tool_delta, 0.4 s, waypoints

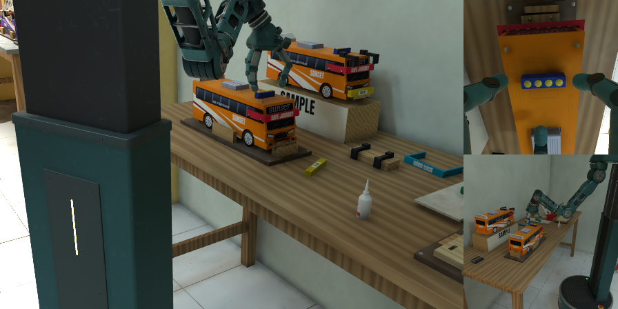R 94 296 1341, 1 100 1, -100 1 -6, 89, tips 0 -53 152, 45 26 152, -46 27 152. Base. Camera 481, 1 36 93, 100 -3 0

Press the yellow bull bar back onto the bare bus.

R531458486496464551499t500500500i500500500m500500500 B500500500
